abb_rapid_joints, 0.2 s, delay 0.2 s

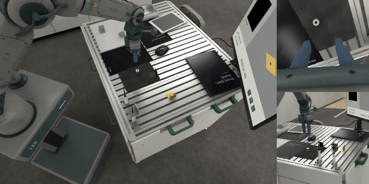R joints -42 45 20 82 -17 57 41, 406 481 162, 0 -1 -100, 43 -90 1, 45. Torso joints 554. Camera 633 -35 723, -20 48 -85, 94 35 -2
MoveAbsJ [-41.7,44.5,19.9,82.2,-16.8,56.7,40.5], vmax, fine, tool0;
g_MoveTo 44.7;
Set_torso [553.8];

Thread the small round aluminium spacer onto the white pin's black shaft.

MoveAbsJ [-44.0,51.8,19.2,80.2,-19.1,51.3,39.0], vmax, fine, tool0;
